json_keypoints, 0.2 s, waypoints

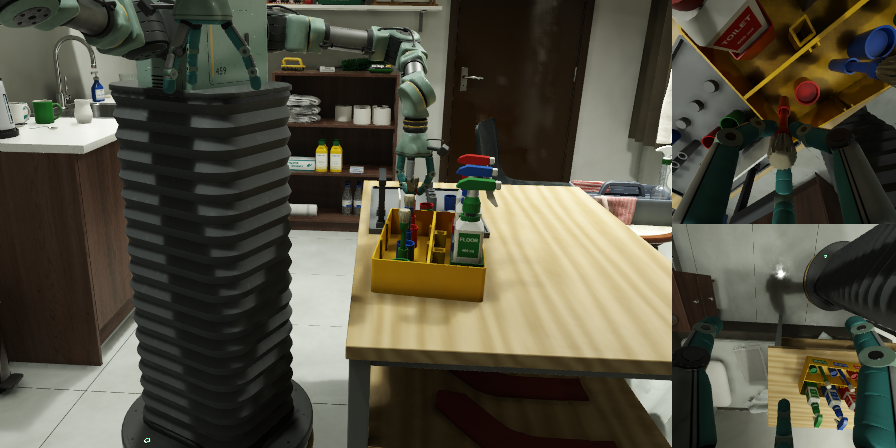R 339 -344 438, 0 0 -100, 0 100 0, 142, tips 0 -82 147, 71 41 147, -71 41 147. L 466 246 138, 1 2 -100, 22 -98 -1, 15, tips 0 15 146, 14 -8 146, -13 -7 146. Base. Camera 1038 -1097 525, -48 82 -31, 86 51 1
{"right": {"points": [339.3, -344.5, 557.6, 339.2, -425.5, 437.6, 339.1, -263.4, 437.7], "thumb": [0.0, -81.8, 146.7], "index": [70.7, 40.8, 146.7], "middle": [-70.7, 40.8, 146.7]}, "left": {"points": [464.6, 244.4, 257.5, 469.4, 229.4, 137.3, 461.8, 263.2, 137.7], "thumb": [0.0, 14.5, 146.0], "index": [14.4, -8.1, 146.5], "middle": [-13.0, -7.4, 146.4]}, "base": [0.0, 0.0, 0.000]}

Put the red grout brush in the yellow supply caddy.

{"right": {"points": [339.3, -344.5, 557.6, 339.3, -425.5, 437.6, 339.3, -263.4, 437.6]}, "left": {"points": [463.7, 245.0, 244.3, 467.3, 237.1, 124.2, 463.0, 256.6, 124.4], "thumb": [0.0, 0.1, 138.2], "index": [-5.5, 2.9, 134.3], "middle": [7.4, 4.3, 133.0]}, "base": [-0.6, 0.1, 0.000]}
